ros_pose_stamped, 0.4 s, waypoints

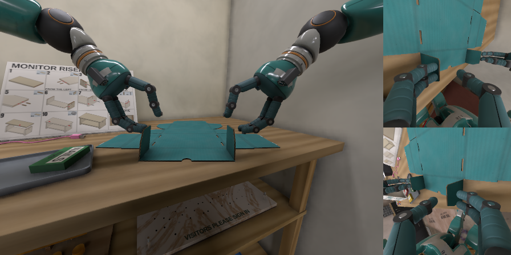R 479 -126 86, 3 66 -75, -3 -75 -66, 36, tips 0 -27 146, 12 26 147, -12 26 147. L 489 84 88, -2 -66 -75, -4 -75 66, 36, tips 0 27 146, 12 -26 147, -12 -26 147. Base. Head -3 13. Camera 188 -4 136, 97 -5 -23, -5 -100 0
right_pose: {position: {x: 0.4785, y: -0.1262, z: 0.0861}, orientation: {x: -0.936, y: 0.017, z: -0.007, w: 0.350}}
right_gripper: {position: 0.0360}
right_thumb: {thumb_x: 0.0000, thumb_y: -0.0270, thumb_z: 0.1457}
right_index: {index_x: 0.0115, index_y: 0.0262, index_z: 0.1468}
right_middle: {middle_x: -0.0115, middle_y: 0.0259, middle_z: 0.1468}
left_pose: {position: {x: 0.4888, y: 0.0840, z: 0.0881}, orientation: {x: 0.935, y: -0.023, z: -0.001, w: 0.354}}
left_gripper: {position: 0.0362}
left_thumb: {thumb_x: 0.0000, thumb_y: 0.0271, thumb_z: 0.1456}
left_index: {index_x: 0.0115, index_y: -0.0264, index_z: 0.1470}
left_middle: {middle_x: -0.0115, middle_y: -0.0259, middle_z: 0.1470}
base: {forward: 0.0000, left: 0.0000, turn_left: 0.000}
head: {pan: -0.047, tilt: 0.228}

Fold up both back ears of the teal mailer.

right_pose: {position: {x: 0.5405, y: -0.1537, z: 0.1013}, orientation: {x: -0.948, y: 0.019, z: -0.004, w: 0.317}}
right_gripper: {position: 0.0366}
right_thumb: {thumb_x: 0.0000, thumb_y: -0.0273, thumb_z: 0.1458}
right_index: {index_x: 0.0115, index_y: 0.0254, index_z: 0.1466}
right_middle: {middle_x: -0.0115, middle_y: 0.0266, middle_z: 0.1465}
left_pose: {position: {x: 0.5539, y: 0.1055, z: 0.1042}, orientation: {x: 0.947, y: -0.023, z: -0.002, w: 0.320}}
left_gripper: {position: 0.0359}
left_thumb: {thumb_x: 0.0000, thumb_y: 0.0266, thumb_z: 0.1452}
left_index: {index_x: 0.0115, index_y: -0.0260, index_z: 0.1470}
left_middle: {middle_x: -0.0115, middle_y: -0.0263, middle_z: 0.1469}
base: {forward: 0.0000, left: -0.0001, turn_left: 0.000}
